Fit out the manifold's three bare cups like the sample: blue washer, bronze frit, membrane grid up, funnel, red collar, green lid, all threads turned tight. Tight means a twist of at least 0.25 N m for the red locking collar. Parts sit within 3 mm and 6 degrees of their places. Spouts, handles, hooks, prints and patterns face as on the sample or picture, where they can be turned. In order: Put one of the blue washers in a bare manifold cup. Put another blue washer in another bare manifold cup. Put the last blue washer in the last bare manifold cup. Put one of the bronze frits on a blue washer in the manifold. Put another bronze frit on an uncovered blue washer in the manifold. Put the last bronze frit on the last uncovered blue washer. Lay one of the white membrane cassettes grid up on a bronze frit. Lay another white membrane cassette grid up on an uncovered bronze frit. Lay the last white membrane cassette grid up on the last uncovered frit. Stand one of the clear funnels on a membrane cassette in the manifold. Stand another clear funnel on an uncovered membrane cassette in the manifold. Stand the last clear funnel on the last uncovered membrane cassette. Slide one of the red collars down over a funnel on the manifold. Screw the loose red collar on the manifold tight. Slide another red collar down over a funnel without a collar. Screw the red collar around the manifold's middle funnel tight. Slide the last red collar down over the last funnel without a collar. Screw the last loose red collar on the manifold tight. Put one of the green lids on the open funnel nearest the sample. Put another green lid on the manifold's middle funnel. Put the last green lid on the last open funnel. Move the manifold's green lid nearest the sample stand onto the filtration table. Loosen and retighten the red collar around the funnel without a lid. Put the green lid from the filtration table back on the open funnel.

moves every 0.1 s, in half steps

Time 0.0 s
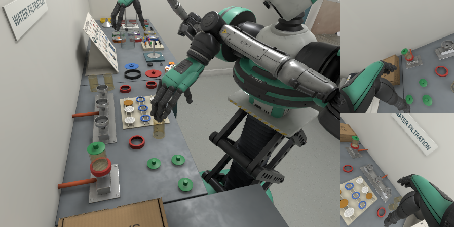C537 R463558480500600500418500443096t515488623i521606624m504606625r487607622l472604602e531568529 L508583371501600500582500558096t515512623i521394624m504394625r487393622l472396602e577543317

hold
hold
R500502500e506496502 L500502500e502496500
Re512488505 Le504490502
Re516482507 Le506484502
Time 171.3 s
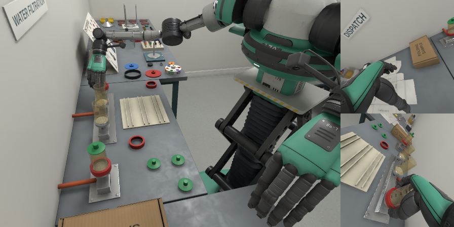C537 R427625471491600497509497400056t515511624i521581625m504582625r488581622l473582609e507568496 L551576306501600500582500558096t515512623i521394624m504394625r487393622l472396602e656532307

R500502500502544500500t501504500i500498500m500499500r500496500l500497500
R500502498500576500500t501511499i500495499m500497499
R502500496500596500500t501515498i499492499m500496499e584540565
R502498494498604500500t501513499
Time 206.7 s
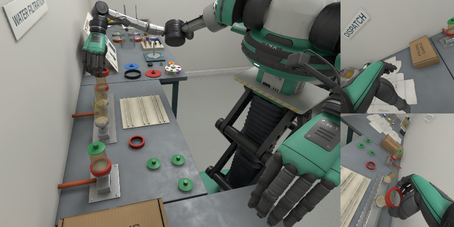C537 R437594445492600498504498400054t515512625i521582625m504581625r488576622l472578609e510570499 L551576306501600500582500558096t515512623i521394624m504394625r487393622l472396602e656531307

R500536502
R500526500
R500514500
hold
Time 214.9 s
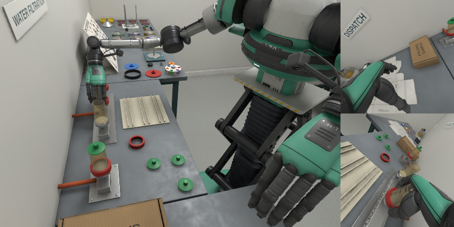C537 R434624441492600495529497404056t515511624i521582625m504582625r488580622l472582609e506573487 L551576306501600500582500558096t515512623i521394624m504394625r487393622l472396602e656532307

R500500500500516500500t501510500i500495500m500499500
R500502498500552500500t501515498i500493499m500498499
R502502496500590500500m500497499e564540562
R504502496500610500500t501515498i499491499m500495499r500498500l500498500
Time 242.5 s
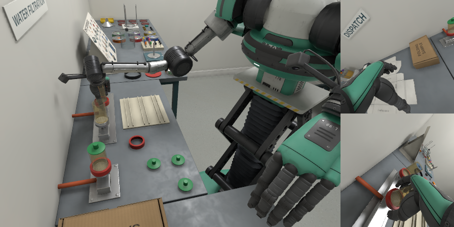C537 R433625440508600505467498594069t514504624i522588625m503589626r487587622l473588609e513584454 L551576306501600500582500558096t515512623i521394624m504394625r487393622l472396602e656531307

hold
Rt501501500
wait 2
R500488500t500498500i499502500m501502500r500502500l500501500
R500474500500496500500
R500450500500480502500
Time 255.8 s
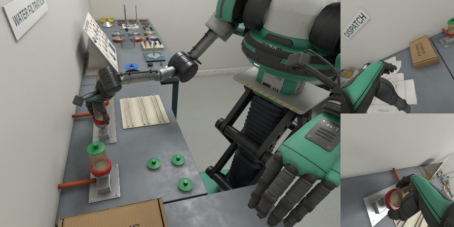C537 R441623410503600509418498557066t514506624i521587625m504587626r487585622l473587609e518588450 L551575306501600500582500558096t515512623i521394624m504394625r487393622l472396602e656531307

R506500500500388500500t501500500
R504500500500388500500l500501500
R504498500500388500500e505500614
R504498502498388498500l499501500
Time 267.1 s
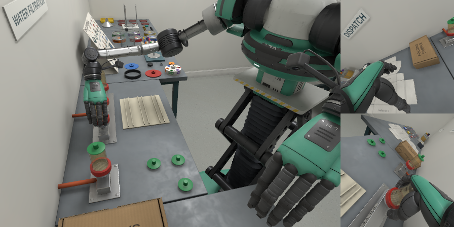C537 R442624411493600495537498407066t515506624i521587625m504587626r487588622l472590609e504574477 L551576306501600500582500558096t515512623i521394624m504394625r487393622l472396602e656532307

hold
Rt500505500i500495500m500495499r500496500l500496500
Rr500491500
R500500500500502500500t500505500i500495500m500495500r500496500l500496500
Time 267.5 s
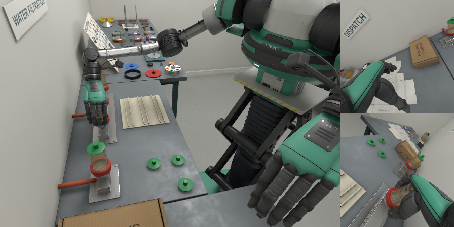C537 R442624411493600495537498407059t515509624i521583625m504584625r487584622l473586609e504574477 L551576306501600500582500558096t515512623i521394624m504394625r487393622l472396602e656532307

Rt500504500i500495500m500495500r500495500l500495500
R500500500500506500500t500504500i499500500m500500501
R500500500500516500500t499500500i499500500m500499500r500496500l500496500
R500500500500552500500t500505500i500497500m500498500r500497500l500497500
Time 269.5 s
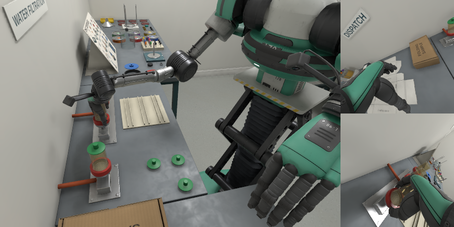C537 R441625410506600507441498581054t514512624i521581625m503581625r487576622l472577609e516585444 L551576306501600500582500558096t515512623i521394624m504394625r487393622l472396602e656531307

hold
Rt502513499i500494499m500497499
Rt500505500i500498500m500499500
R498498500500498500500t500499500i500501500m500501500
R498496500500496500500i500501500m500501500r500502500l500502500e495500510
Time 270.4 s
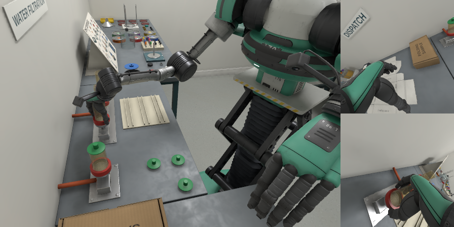C537 R441624410503600509419498558061t514508624i521584625m503585625r487580622l472581609e518589453 L551576306501600500582500558096t515512623i521394624m504394625r487393622l472396602e656532307

R506500502500384500500t501498500m501503500
R506500502500384500500e510504620
R506500502500382498500
R504500502500382498500l500501500
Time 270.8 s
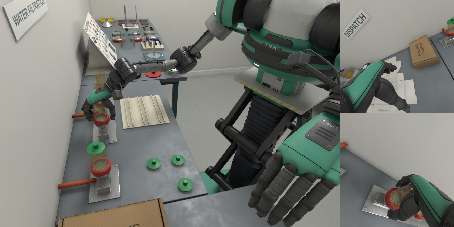C537 R442624410496600509402498481067t515506624i521587625m504587625r487588622l473587609e520591477 L551575306501600500582500558096t515512623i521394624m504394625r487393622l472396602e656532307

R504500504498384498500
R502498504498386498500l500501500
R500496504498388498500l499502500
R498496506498390498500
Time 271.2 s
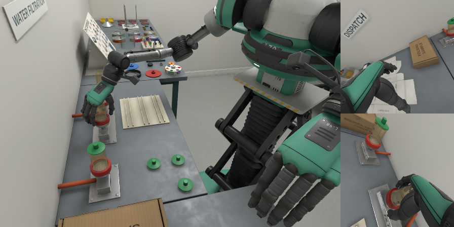C537 R443624410492600505446500416066t515506624i521587625m504587625r487588622l473589609e515583490 L551575306501600500582500558096t515512623i521394624m504394625r487393622l472396602e656532307

R498498506496390498500
R496500506496388498500
R496502504498388498500
R498500502498416498500
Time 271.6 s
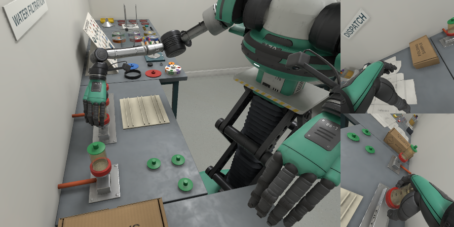C537 R442625411492600497520499402066t515506624i521587625m504587625r487588622l472590609e507576481 L551575306501600500582500558096t515512623i521394624m504394625r487393622l472396602e656532307

R500500498498460498500
R500500500
R500498502500500500500
R500498502t500502500i500499500m500499500
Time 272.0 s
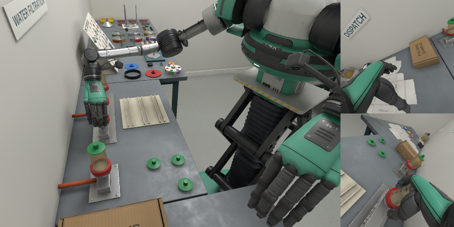C537 R442625411493600495537498407066t515506624i521587625m504587625r487588622l472590609e504574476 L551576306501600500582500558096t515512623i521394624m504394625r487393622l472396602e656532307

Rt500506500i500495500m500495500r500494500l500496500
Rr500491500
R500500500500502500500t500506500i500495500m500495500r500496499l500496500
Rt500505500i500495500m500495500r500496499l500496500
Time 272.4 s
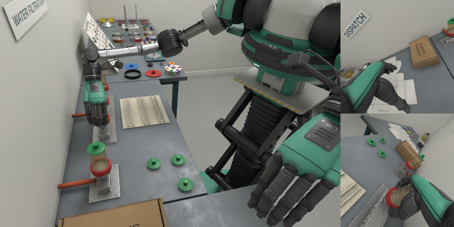C537 R442625411493600495537498407057t515511624i521583625m504583626r487581622l472585609e504574477 L551576306501600500582500558096t515512623i521394624m504394625r487393622l472396602e656532307

R500498500500506500500i500498500m500499500r500497500l500495500
R500500500500510500500t501509500i500496500m500498500
R500500500500540500500t501515499i499494500m500497499
R502500498500580500500
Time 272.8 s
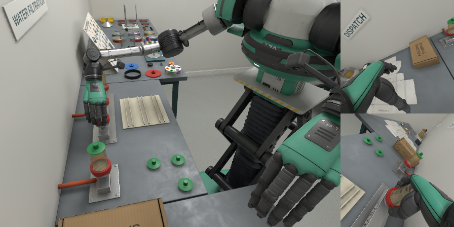C537 R442625411492600496526498403054t515513625i522582626m504582626r488578622l472580609e506575480 L551576306501600500582500558096t515512623i521394624m504394625r487393622l472396602e656532307

R504500496500606502500t501515498i499491499m500494499r500498500l500498500
R504500494500610502500t501514498e553540545
R500500494500612500500r500498500
R498500494498614500500e543550483
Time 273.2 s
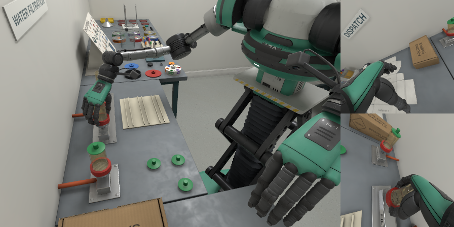C537 R442625410492600503453499412053t514514624i521582625m504582625r488576622l472578609e515583489 L551575306501600500582500558096t515512623i521394624m504394625r487393622l472396602e656532307

R498500494500616502500
R496500496500618502500
R496500496500618502500
R494500498502618502500
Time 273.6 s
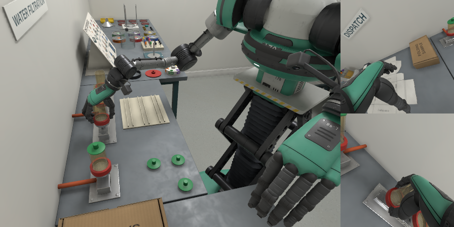C537 R442625410496600507404498473053t515513624i521581625m504582625r488576622l472578609e521591478 L551575306501600500582500558096t515512623i521394624m504394625r487393622l472396602e656532307

R494498500502618500500
R494498500502618500500
R494500500502618500500e476470383
R494498502502616500500
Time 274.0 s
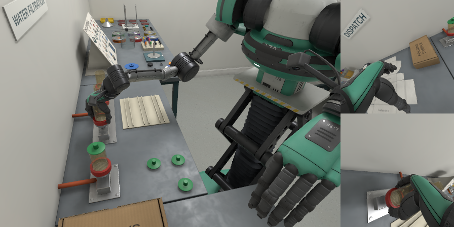C537 R441625410503600507414499552053t514512624i521580625m504581625r488576622l472578609e519591455 L551576306501600500582500558096t515512623i521394624m504394625r487393622l472396602e656532307

R498498502504588500500
R500498500504544500500
hold
hold
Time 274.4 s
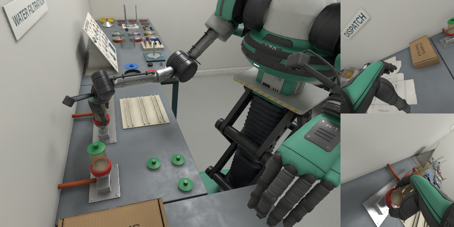C537 R441625410506600507441498581053t514512624i521580625m504581625r488576622l472578609e516585444 L551576306501600500582500558096t515512623i521394624m504394625r487393622l472396602e656532307

Ri500494499m500496499
Rt501507500i500497500m500498500
Rt499500500i499500500m500501500
R500494502500496500500t500499500i500501500r500501500l500501500
R500492502500484500500t500498500i500501500m500501500r500502500l500502500e499506520
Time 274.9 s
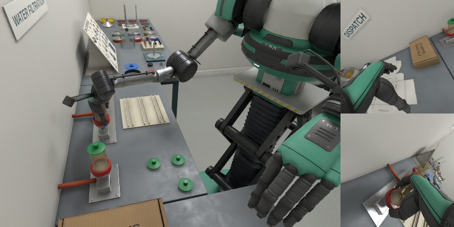C537 R441624410506600507440498580056t514511624i521582625m504582626r488576622l472578609e516585444 L551576306501600500582500558096t515512623i521394624m504394625r487393622l472396602e656532307

R502496500500448500500t500498500i500502500m500502500r500503500l500503500e508526558
R502498500500410500500t500497500i500503500m500504500r500504500l500504500
R506502500500388498500t500495500i500505500m500505500r500510500l500509500
R506500500500382498500t500497500m500503500r500509500
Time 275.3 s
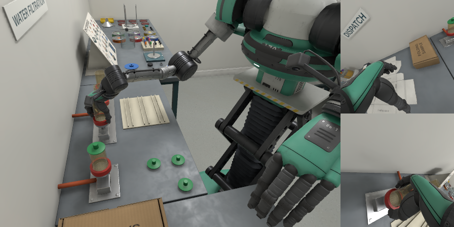C537 R441624410502600509408498539063t514507624i521585625m504586626r487582622l472585610e519591460 L551576306501600500582500558096t515512623i521394624m504394625r487393622l472396602e656532307

R506500500500382500500t501499500
R506500502500382500500l501501500e503486616
R506500502498382500500
R504498504498384498500
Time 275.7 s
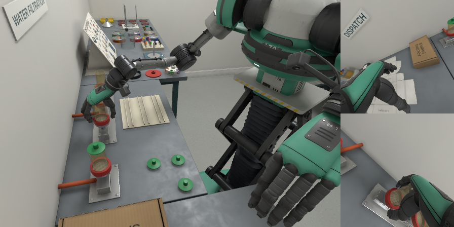C537 R442624410494599509409498459066t515506624i521587625m504587626r487588622l473589609e519589482 L551575306501600500582500558096t515512623i521394624m504394625r487393622l472396602e656531307

R504498504498386498500
R500498506498388498500
R498498506498388498500
R496496506498390498500
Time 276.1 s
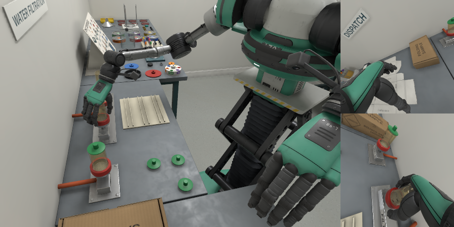C537 R442624411491600503464500407066t515506624i521587625m504587626r487588622l473588609e513580490 L551576306501600500582500558096t515512623i521394624m504394625r487393622l472396602e656532307

R498498504496388498500
R498502502496388498500
R498502500498420498500
R500498500498464498500
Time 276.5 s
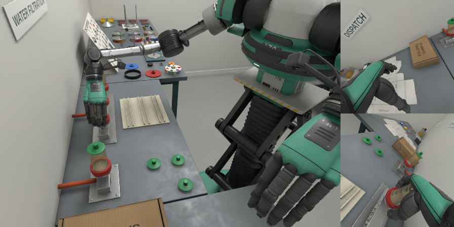C537 R442624411492600495534498406066t515506624i521587625m504587626r487588622l473588609e505574478 L551576306501600500582500558096t515512623i521394624m504394625r487393622l472396602e656532307

R502500502500492500500
hold
R500500500t500502500i500498500m500498500r500499500
Rt500505500i500495500m500495500r500495500l499497500
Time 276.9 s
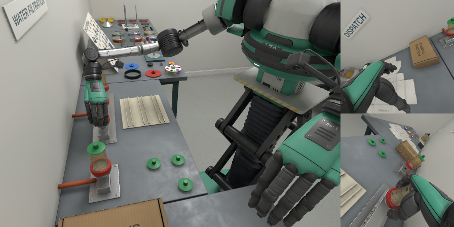C537 R442624411493600495538498407066t515506624i521587625m504587626r487588622l473588609e504574477 L551575306501600500582500558096t515512623i521394624m504394625r487393622l472396602e656532307

R500500498500502500500t500505500i500495500l499497500
Rt500505500i500495500m500495500r500495500l500499499
R500498502500502500500t500504500i500495500m500495500r500495500
R500498502500506500500t500501500i500499500m500499500r500494500l499502498
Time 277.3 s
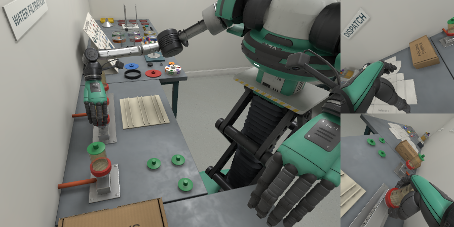C537 R442625411493600495537498407056t515511624i521582625m504582626r488581622l474583611e504574477 L551576306501600500582500558096t515512623i521394624m504394625r487393622l472396602e656532307

R500498500500512500500t500506500i500497500m500498499l499496498
R500500500500544500500t501512499i500494500m500497499
R500500498500582500500t501514499i499492500m500496499
R502500498500606500500i499493499m500496499
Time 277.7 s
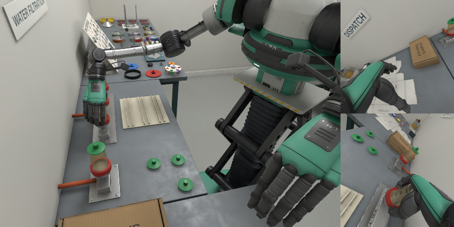C537 R442625411492600498507499400054t515513624i521582626m504582625r488577622l473579609e508577484 L551576306501600500582500558096t515512623i521394624m504394625r487393622l472396602e656532307

R504500496500612500500t501514498i499490499m500493499r500498500l500498500e551540543
R502502494500612502500e551552509
R498502494500616502500
R498500496500616502500
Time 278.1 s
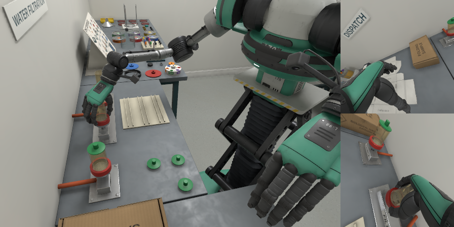C537 R442625410492600505435498424053t514513624i521581625m504582625r488575622l473577609e517586488 L551576306501600500582500558096t515512623i521394624m504394625r487393622l472396602e656532307

R496500498500618502500
R496500498500618500500
R496500498500618500500
R494500498502618500500
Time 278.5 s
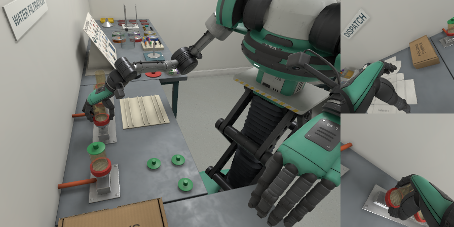C537 R442625410498600507400498495053t515512624i521581625m504581625r488575622l473577609e521593472 L551576306501600500582500558096t515512623i521394624m504394625r487393622l472396602e656532307

R494500500502618500500
R496500500502618500500
R496500502502616500500i500493499m500496499e469448388
R498498500504584500500
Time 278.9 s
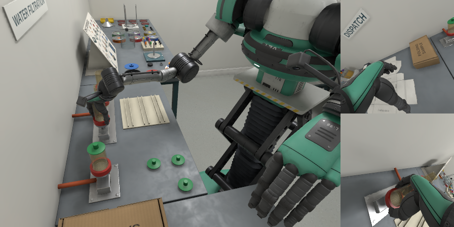C537 R441625410504600507428498569053t514511624i521580625m504580625r488575622l473577609e518588449 L551576306501600500582500558096t515512623i521394624m504394625r487393622l472396602e656532307

R500498500504540498500
R502498500502510498500
Rt504516499
Rt503514499i499494500
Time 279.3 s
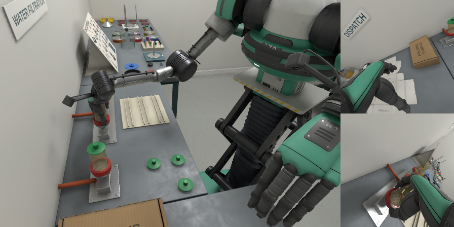C537 R441625410505600507441497581053t514512624i522580625m504581625r488575622l473577609e516584444 L551576306501600500582500558096t515512623i521394624m504394625r487393622l472396602e656532307

R500498500t501506500i500497500m500498500
R500498500500498500500t499499500i500499500m500501500
R500496500500496500500t499499500i500501500r500501500l500501500
R500494500500490500500t499498500m500502500r500502500l500502500
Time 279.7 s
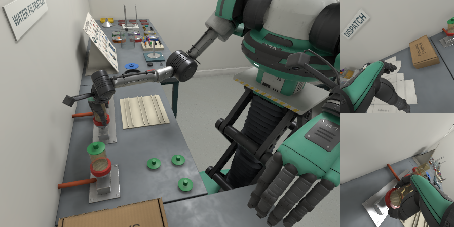C537 R441625410505600507440498580057t514510624i521581626m503582625r488575622l473577609e516585444 L551576306501600500582500558096t515512623i521394624m504394625r487393622l472396602e656532307

R502496500500460500500t499498500i500502500m500502500r500503500l500503500
R504498500500418500500t499496500i500504500m500504500r500505500l500505500
R506500500502388500500t500496500i500505500m500504500r500511500l500511500
R506498502500380500500t501498500l501507501e516524625
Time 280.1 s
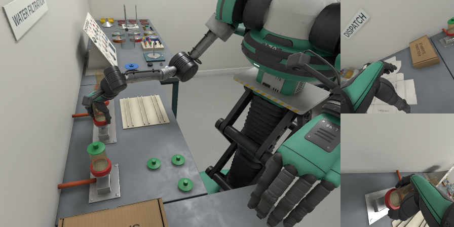C537 R441624410502600509410497543064t514507624i521585626m503586625r487582622l472584609e519591458 L551576306501600500582500558096t515512623i521394624m504394625r487393622l472396602e656532307

R506500502500380498500
R506500502500380498500l500501500
R504500500500380498500
R504500502498380498500
